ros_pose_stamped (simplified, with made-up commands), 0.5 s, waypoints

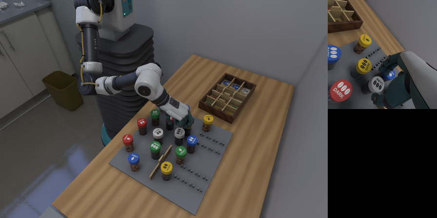R 515 -372 120, 3 0 -100, 97 26 3, 49, tips 15 15 124, 24 79 125, 6 79 125, -10 40 66, -22 40 59. Base. Camera 698 -873 757, -30 62 -72, 90 44 0
pose: {position: {x: 0.5148, y: -0.3722, z: 0.1196}, orientation: {x: 0.610, y: 0.792, z: 0.009, w: 0.013}}
gripper: {position: 0.0485}
thumb: {thumb_x: 0.0145, thumb_y: 0.0150, thumb_z: 0.1243}
index: {index_x: 0.0239, index_y: 0.0787, index_z: 0.1251}
middle: {middle_x: 0.0060, middle_y: 0.0785, middle_z: 0.1252}
ring: {ring_x: -0.0100, ring_y: 0.0399, ring_z: 0.0656}
little: {little_x: -0.0218, little_y: 0.0396, little_z: 0.0590}
base: {forward: 0.0000, left: 0.0000, turn_left: 0.000}

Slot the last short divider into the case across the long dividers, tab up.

pose: {position: {x: 0.4685, y: -0.4842, z: 0.1139}, orientation: {x: 0.768, y: 0.640, z: 0.002, w: 0.001}}
gripper: {position: 0.0483}
thumb: {thumb_x: 0.0146, thumb_y: 0.0150, thumb_z: 0.1238}
index: {index_x: 0.0237, index_y: 0.0783, index_z: 0.1247}
middle: {middle_x: 0.0065, middle_y: 0.0789, middle_z: 0.1248}
ring: {ring_x: -0.0100, ring_y: 0.0399, ring_z: 0.0657}
little: {little_x: -0.0216, little_y: 0.0396, little_z: 0.0591}
base: {forward: 0.0000, left: -0.0001, turn_left: 0.000}
